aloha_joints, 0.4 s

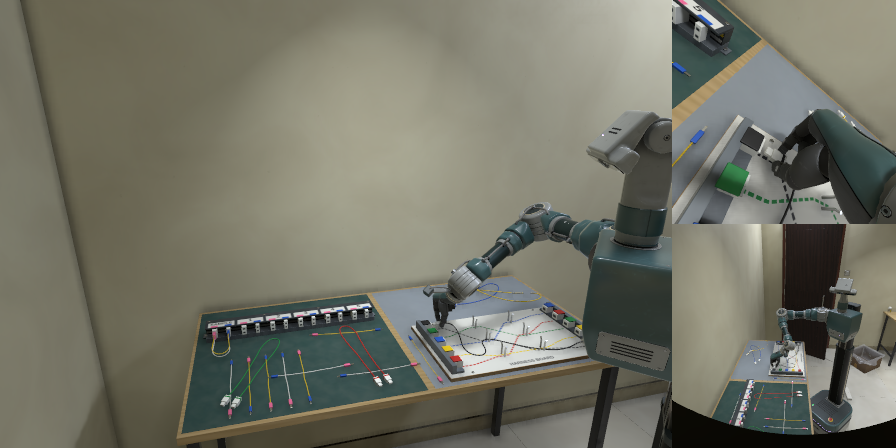R joints 84 53 -114 114 37 -84 120, 509 -242 39, 3 -4 -100, 71 -70 5, 2, tips 15 36 124, 16 60 126, 7 45 63, -10 42 56, -22 42 51. Torso joints 696. Base. Camera 89 929 745, 55 -78 -29, -82 -57 -2
[1.465, 0.921, -1.981, 1.991, 0.644, -1.469, 2.097, 0.02, 0.015, 0.036, 0.124, 0.016, 0.060, 0.126, 0.007, 0.045, 0.063, -0.010, 0.042, 0.056, -0.022, 0.042, 0.051, 0.696, 0.000, 0.000, 0.000]

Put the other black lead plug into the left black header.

[1.472, 0.922, -1.979, 1.981, 0.646, -1.417, 2.036, 0.00, 0.017, 0.054, 0.117, 0.019, 0.039, 0.118, 0.007, 0.044, 0.063, -0.010, 0.042, 0.056, -0.021, 0.041, 0.052, 0.696, 0.000, 0.000, 0.000]
